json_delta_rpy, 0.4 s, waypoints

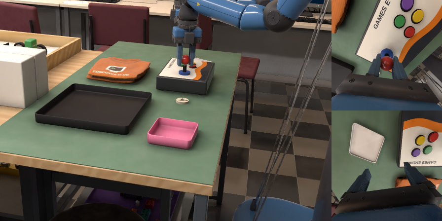R 514 -292 126, 0 0 -100, 0 100 0, 94. L 491 -51 99, 0 0 -100, -98 -22 0, 32. Base. Camera 501 1420 528, 3 -92 -39, -100 -5 5

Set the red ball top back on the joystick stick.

{"right": {"position": {"x": 0.1, "y": 0.1, "z": 0.0}}, "left": {"position": {"x": 0.1, "y": -0.2, "z": -0.3}, "rotation": {"roll": 0.1, "pitch": -0.2, "yaw": -51.1}, "grip": 0.00}, "base": {"forward": 0.0, "left": -0.2, "turn_left": 0.0}}
